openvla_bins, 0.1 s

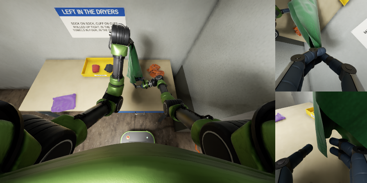R -23 -93 967, -80 -23 55, 50 -78 39, 36, tips 0 -27 146, 12 26 147, -12 26 147. L -52 -326 648, 27 -11 96, -54 -84 5, 0, tips 0 4 145, 12 1 146, -12 -4 148. Base. Head 0 63. Camera 1784, 0 -45 -89

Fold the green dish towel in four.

128 127 128 128 128 128 55 128 130 128 128 127 128 128 127 128 128 128 128 128 128 128 0 128 128 128 128 128 128 128 128 128 128 128 128 128 128
